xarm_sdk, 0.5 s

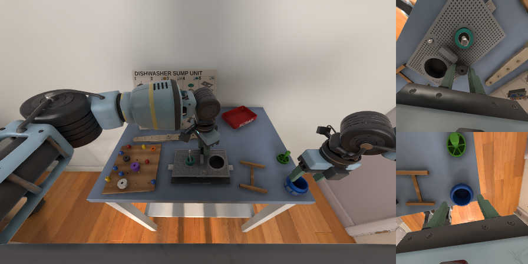R 368 -345 82, 0 0 -100, -1 -100 0, 68. L 491 -21 70, 0 0 -100, 86 51 0, 30. Base. Head 0 46. Camera 178 0 488, 69 0 -72, 0 -100 0
right.set_servo_cartesian([368.2, -345.0, 82.0, -180.0, -0.1, -0.7])
right.set_gripper_position(529)
left.set_servo_cartesian([490.6, -21.5, 70.0, 179.9, 0.4, 120.4])
left.set_gripper_position(234)
base.move(0.0, 0.0, 0.0)
head.move(0.0, 46.0)

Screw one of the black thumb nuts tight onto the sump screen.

right.set_servo_cartesian([368.2, -345.2, 82.4, -179.9, -0.1, -0.7])
left.set_servo_cartesian([490.1, -21.9, 81.1, 179.9, 0.4, 164.9])
base.move(0.0, -0.1, 0.0)
head.move(0.0, 45.9)
